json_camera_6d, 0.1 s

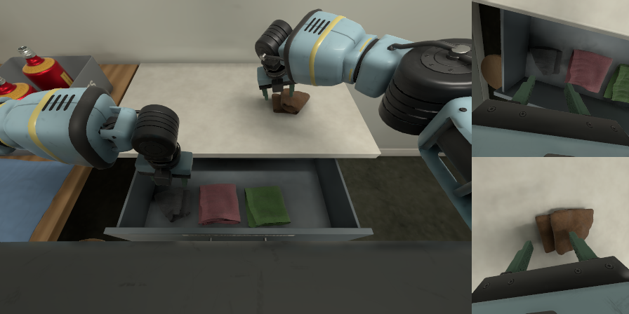R 148 -217 617, 27 25 93, 96 -7 -26, 72. L -174 65 482, -18 52 83, 98 9 16, 58. Base. Head 0 58. Camera 1247, 0 -53 -85
{"right": {"position": [0.148, -0.217, 0.617], "rotation": [0.006, -0.965, 0.263, 0.962, -0.066, -0.264], "gripper": 0.072}, "left": {"position": [-0.174, 0.065, 0.482], "rotation": [-0.006, -0.849, 0.529, 0.983, 0.091, 0.157], "gripper": 0.058}, "base": [0.000, 0.000, 0.000], "head": [-0.002, 1.011]}

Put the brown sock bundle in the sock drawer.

{"right": {"position": [0.152, -0.214, 0.628], "rotation": [0.005, -0.965, 0.263, 0.962, -0.067, -0.264], "gripper": 0.069}, "left": {"position": [-0.174, 0.065, 0.482], "rotation": [-0.006, -0.849, 0.529, 0.983, 0.091, 0.157], "gripper": 0.058}, "base": [0.000, 0.000, 0.000], "head": [-0.002, 1.010]}
